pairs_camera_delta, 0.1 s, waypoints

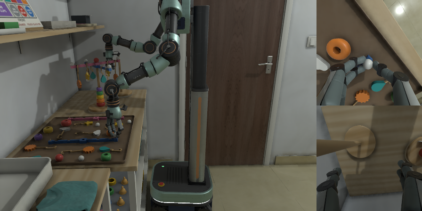R -365 -276 1895, 2 94 33, -7 33 -94, 126, tips 0 -75 146, 12 74 147, -12 74 147. L -209 140 1215, 3 94 33, 72 21 -66, 12, tips 0 14 145, 12 -15 146, -12 -15 146. Base. Camera 1390, -2 -94 -33

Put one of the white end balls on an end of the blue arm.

R: position x=+0 y=+0 z=+1 rotation rx=+0.0 ry=+0.0 rz=+0.1 | L: position x=+0 y=+5 z=+2 rotation rx=+0.3 ry=-0.1 rz=+0.2 grip=-12 thumb thumb_x=+0 thumb_y=-10 thumb_z=-4 index index_x=+0 index_y=+8 index_z=-3 middle middle_x=+0 middle_y=+8 middle_z=-3
